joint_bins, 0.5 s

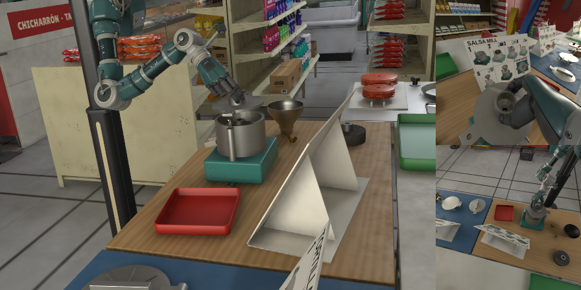R joints 3 26 16 116 5 -83 72, 512 -401 237, 47 18 -87, 35 -94 0, 47, tips 14 15 125, 24 78 125, 7 78 125, -10 40 59, -21 40 53. Torso joints 842. Base. Camera 690 -1708 588, -17 92 -36, 98 15 -9

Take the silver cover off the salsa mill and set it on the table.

129 118 94 166 117 101 133 86 128 128 128 128 128 128 128 128 128 127 129 128 128 129 127 128 128 128 128
